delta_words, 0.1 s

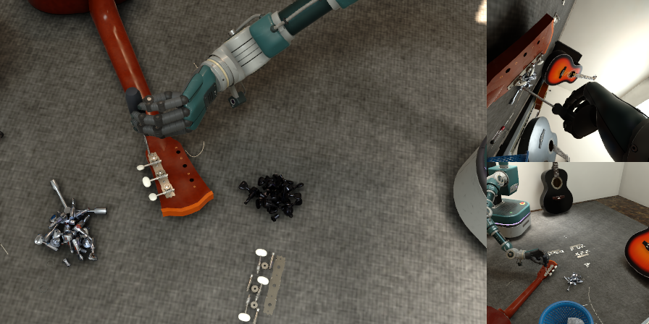R -104 852 523, -98 13 -15, 12 -17 -98, 19, tips 5 28 123, 21 61 125, 4 63 126, -12 63 123, -28 60 109. Camera 1004, 7 88 46, 100 -8 0

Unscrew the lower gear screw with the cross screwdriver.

R left 1 down 1 away 1 tipaway 1 cw 14 tipright 2 close 16t506523493i500490497m500494498r500495498l500500500
